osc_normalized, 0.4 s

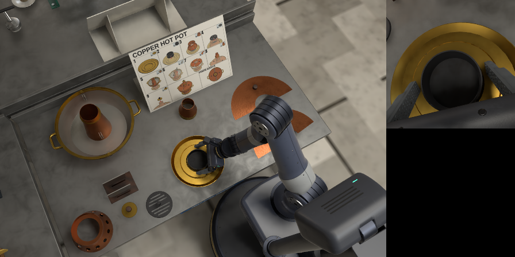R 379 234 776, 26 59 -77, 91 -40 0, 104. Base. Camera 32 483 2195, 31 -19 -93, -46 -89 3

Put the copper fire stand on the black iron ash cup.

[0.001, -0.001, 0.122, 0.000, 0.000, 0.000, -0.90, 0.000, 0.000, 0.000]
